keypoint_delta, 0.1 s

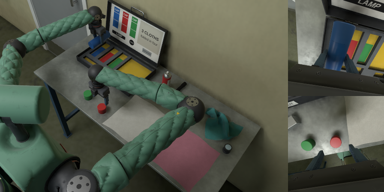R -199 1201 901, 0 100 0, 77 0 -64, 80. L -259 1201 1388, 1 100 2, 77 0 -64, 51. Base. Camera 1317, 3 79 61, 100 -3 0

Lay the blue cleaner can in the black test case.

R499526499501501500501501500 L499530508489500502501500492 B500500500
